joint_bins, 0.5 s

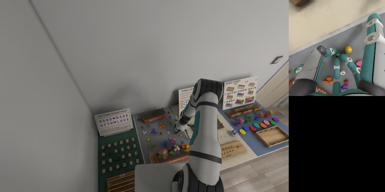R joints 19 63 102 2 15 -135, 511 -155 19, 0 1 -100, -41 91 0, 17, tips 0 -16 146, 104 -34 136, 10 13 146, -10 13 146, -106 -35 135. Torso joints 824. Base. Camera 23 181 1009, 69 -4 -73, -5 -100 0

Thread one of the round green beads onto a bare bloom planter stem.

109 109 117 125 158 200 3 128 128 128 128 128 128 128 128 128 128 128 128 130 129 130 128 128 128 128
